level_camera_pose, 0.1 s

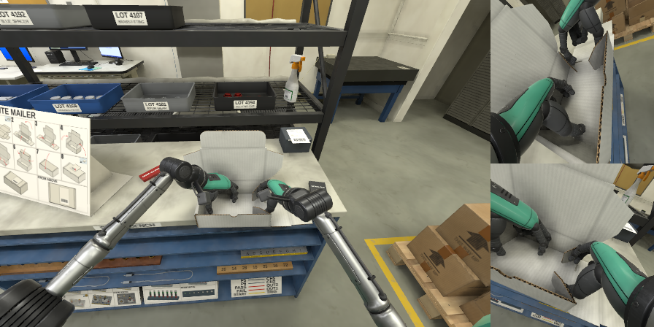R 58 480 393, -37 92 15, -3 -17 98, 52, tips 14 13 124, 24 79 125, 7 81 125, -10 40 66, -21 39 60. L -72 493 401, 0 100 1, -80 1 -60, 70, tips 15 -5 124, 24 -88 125, 6 -91 125, -10 -40 66, -21 -39 59. Base. Head -8 36. Camera 710, 0 63 78, 100 -1 0
R514620348463592515497483598052t500500500i500500500m500500500r500500500l500500500 L482623350500600501420501440070t500500500i500500500m500500500r500500500l500500500 B500500500 E500500

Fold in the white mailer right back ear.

R512620351462591515497482598053t501500500i500501500m500501500 L482626350500600500420500440073t501501501i500499500m500496501l500500499
